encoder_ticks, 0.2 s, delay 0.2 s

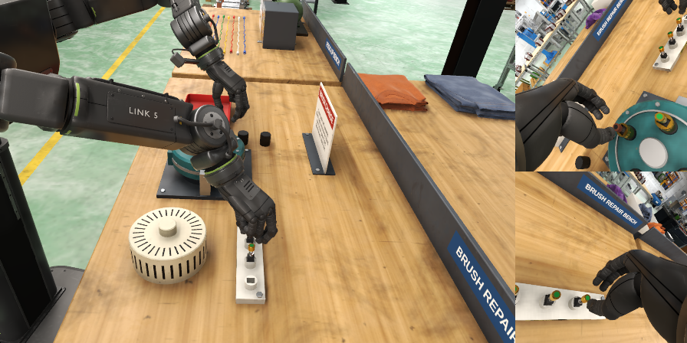R joints 107 26 -126 79 72 -54 80, 663 -170 975, 0 0 -100, 96 -27 0, 20, tips 12 23 104, 20 55 105, 5 55 105, -8 34 55, -18 33 50. L joints 110 43 -108 112 68 -63 67, 543 122 1046, 0 0 -100, -99 17 0, 19, tips 13 -24 104, 20 -55 105, 6 -55 105, -8 -34 55, -18 -33 50. Torso joints 727. Base. Camera 731 -655 1435, -12 82 -56, 98 19 7
3271,2347,619,2951,2869,1439,2957,20,12,23,104,20,55,105,5,55,105,-8,34,55,-18,33,50,3302,2542,820,3326,2819,1332,2809,19,13,-24,104,20,-55,105,6,-55,105,-8,-34,55,-18,-33,50,727,0,0,2048

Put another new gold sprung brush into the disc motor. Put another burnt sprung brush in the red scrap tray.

3263,2347,617,2951,2861,1444,2964,20,13,24,104,20,55,105,5,55,105,-8,34,55,-18,33,50,3294,2545,816,3332,2806,1336,2817,19,13,-24,104,20,-55,105,6,-55,105,-8,-34,55,-17,-32,50,727,0,0,2048
